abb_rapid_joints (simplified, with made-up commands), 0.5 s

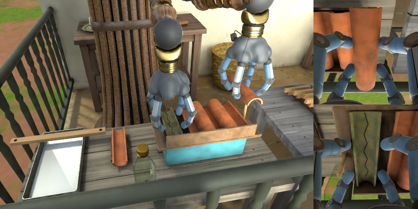R joints -71 50 97 64 -53 -63 -47, 629 97 149, 8 2 -100, 71 70 7, 84, tips 0 -52 179, 52 0 179, 0 52 179, -51 0 179. L joints 18 7 -7 94 2 -96 -56, 610 349 222, 9 0 -100, -70 71 -6, 68, tips 0 44 179, 44 0 178, 1 -44 178, -43 1 178. Torso joints 625. Camera 1202 -33 655, -79 12 -60, 17 99 -3
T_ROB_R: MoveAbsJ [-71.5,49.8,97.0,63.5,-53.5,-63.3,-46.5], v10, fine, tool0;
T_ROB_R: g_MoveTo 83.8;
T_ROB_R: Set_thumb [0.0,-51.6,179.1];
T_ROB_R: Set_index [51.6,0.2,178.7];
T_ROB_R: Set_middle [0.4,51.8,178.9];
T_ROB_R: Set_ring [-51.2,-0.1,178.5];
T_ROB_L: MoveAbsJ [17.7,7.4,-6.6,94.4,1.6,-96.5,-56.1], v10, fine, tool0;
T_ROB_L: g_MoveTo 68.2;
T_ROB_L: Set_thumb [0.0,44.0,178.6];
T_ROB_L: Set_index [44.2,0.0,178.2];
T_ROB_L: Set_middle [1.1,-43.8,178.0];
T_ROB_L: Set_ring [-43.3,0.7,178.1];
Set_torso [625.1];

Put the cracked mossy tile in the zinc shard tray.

T_ROB_R: MoveAbsJ [-71.6,49.7,97.0,63.5,-53.3,-63.1,-46.6], v10, fine, tool0;
T_ROB_R: g_MoveTo 65.8;
T_ROB_R: Set_thumb [0.0,-40.8,179.1];
T_ROB_R: Set_index [41.3,0.2,178.7];
T_ROB_R: Set_middle [0.4,41.5,178.9];
T_ROB_R: Set_ring [-41.6,-0.1,178.5];
T_ROB_L: g_MoveTo 53.1;
T_ROB_L: Set_thumb [1.0,30.0,173.6];
T_ROB_L: Set_index [26.2,9.8,171.1];
T_ROB_L: Set_middle [-5.9,-26.7,172.0];
T_ROB_L: Set_ring [-27.3,-6.2,172.0];
